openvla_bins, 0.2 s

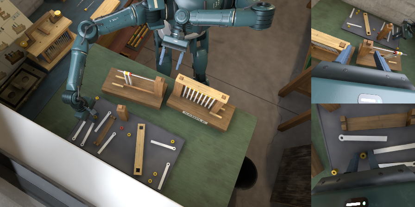R -316 69 1086, 24 45 86, -31 87 -37, 28. L 62 -177 948, -26 91 34, -95 -30 9, 68. Base. Camera 1907, 1 -38 -92

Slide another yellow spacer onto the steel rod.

128 128 128 128 128 128 1 128 128 128 128 128 128 157 128 128 128
